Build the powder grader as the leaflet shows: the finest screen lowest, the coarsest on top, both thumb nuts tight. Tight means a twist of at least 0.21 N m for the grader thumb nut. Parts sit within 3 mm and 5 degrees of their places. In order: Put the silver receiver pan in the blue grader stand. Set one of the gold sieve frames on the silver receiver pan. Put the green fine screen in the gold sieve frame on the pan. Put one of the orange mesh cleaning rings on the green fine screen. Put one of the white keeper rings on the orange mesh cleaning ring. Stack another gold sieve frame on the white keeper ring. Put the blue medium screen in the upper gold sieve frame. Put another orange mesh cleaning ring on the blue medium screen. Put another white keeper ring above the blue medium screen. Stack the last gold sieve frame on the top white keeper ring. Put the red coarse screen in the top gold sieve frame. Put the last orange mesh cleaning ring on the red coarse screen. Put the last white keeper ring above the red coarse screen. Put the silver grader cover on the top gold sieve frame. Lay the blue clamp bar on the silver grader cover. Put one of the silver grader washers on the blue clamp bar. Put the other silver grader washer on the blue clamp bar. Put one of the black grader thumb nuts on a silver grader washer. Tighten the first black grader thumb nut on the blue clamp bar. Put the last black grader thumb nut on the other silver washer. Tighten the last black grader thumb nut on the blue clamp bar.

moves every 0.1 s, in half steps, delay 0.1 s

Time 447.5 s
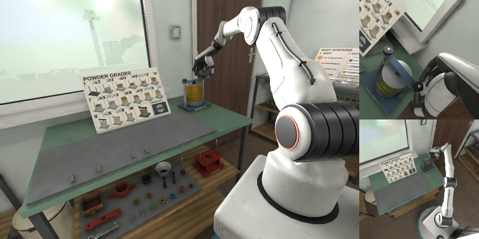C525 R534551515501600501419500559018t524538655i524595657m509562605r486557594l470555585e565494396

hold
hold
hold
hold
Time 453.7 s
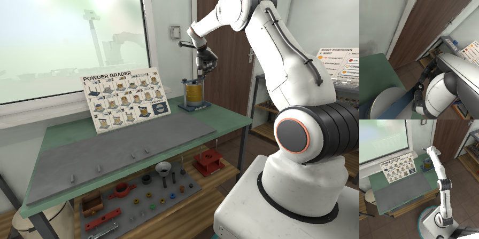C525 R535551513499600500554500584010t521544654i526587656m509564589r486561580l469559572e550482383

R498494496500512500500
R500496494500512500500t508516493i502485493
R500496494500512500500
R500496498500496500500
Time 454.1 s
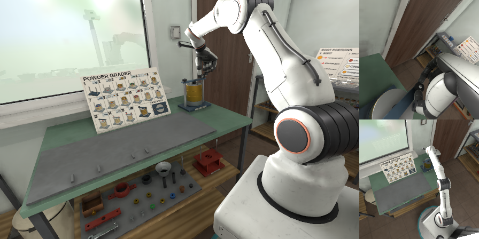C525 R535551513499600501560500580010t521544654i525587656m509564589r486561580l469559572e548484384

hold
hold
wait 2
Rt504509497i501492497
Rt499500500i500499500
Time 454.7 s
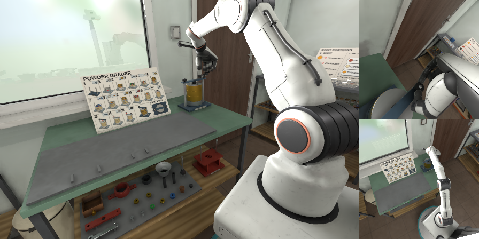C525 R535551513499600500557500582010t522544654i525587657m509564589r486561580l469559572e549483384

Rt500499500i500501500
R500498496t501499500i500501500
Rt501498499i500502499
Rt501497499i500502499
Rt501495500i499507499m500498506r500497504l500500503
Rt501497501m500497510r500496505l500499505
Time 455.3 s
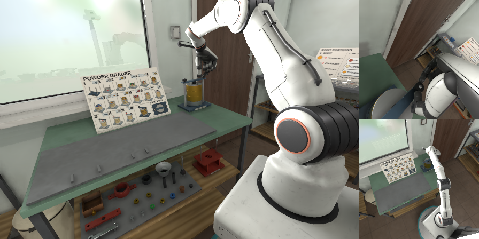C525 R535551513499600500558500582015t522540654i525590656m509564589r486561580l469559572e549483384

Ri499503500m500498511r500496506l501496506
Rt501501500m499500509r500499508l501498507
Rt501501500l500500504
Rm500500503r500501505l500501504
